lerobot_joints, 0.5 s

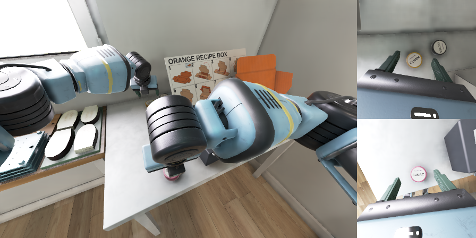R joints 127 12 -80 120 77 -98 88, 414 23 75, 30 9 -95, 30 -95 1, 86. L joints 139 11 -114 49 89 -59 49, 797 157 77, 54 7 -84, 12 -99 0, 82. Torso joints 260. Base. Head 0 41. Camera 241 0 388, 75 0 -66, 0 -100 0
{"right_j1.pos": 126.6, "right_j2.pos": 12.0, "right_j3.pos": -80.3, "right_j4.pos": 120.1, "right_j5.pos": 77.1, "right_j6.pos": -98.4, "right_j7.pos": 88.5, "right_grip.pos": 79, "left_j1.pos": 138.6, "left_j2.pos": 11.3, "left_j3.pos": -113.8, "left_j4.pos": 49.0, "left_j5.pos": 89.1, "left_j6.pos": -58.8, "left_j7.pos": 48.5, "left_grip.pos": 75, "t1.pos": 260.4, "forward.pos": 0.0, "left.pos": 0.0, "turn_left.pos": 0.0, "pan.pos": -0.1, "tilt.pos": 41.3}

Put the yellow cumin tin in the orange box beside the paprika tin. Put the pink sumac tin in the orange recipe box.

{"right_j1.pos": 121.4, "right_j2.pos": 12.5, "right_j3.pos": -86.1, "right_j4.pos": 120.7, "right_j5.pos": 69.6, "right_j6.pos": -94.7, "right_j7.pos": 88.8, "right_grip.pos": 79, "left_j1.pos": 135.2, "left_j2.pos": 11.4, "left_j3.pos": -117.4, "left_j4.pos": 50.7, "left_j5.pos": 87.3, "left_j6.pos": -53.8, "left_j7.pos": 52.5, "left_grip.pos": 75, "t1.pos": 260.0, "forward.pos": -0.1, "left.pos": 0.1, "turn_left.pos": 0.0, "pan.pos": -0.2, "tilt.pos": 41.3}
